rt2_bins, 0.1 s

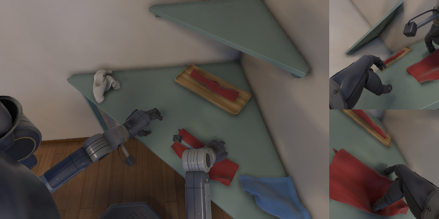R 494 -103 16, 4 0 -100, 100 -6 4, 96, tips 15 -13 123, 24 106 124, 7 106 125, -10 41 66, -21 39 60. L 422 120 113, 58 -3 -82, -82 3 -58, 54, tips 15 -12 124, 23 -82 125, 6 -81 125, -10 -40 66, -22 -39 59. Base. Camera 163 -210 776, 41 42 -81, 67 -74 -5

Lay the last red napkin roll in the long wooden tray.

0 128 128 131 128 128 128 0 128 128 128 128 128 128 128 128 128 128 128 128 128 128 128 128 128 128 128 128 128 110 128 128 128 128 128 128 128 128 128 128 128 128 128 128 128 128 128 128
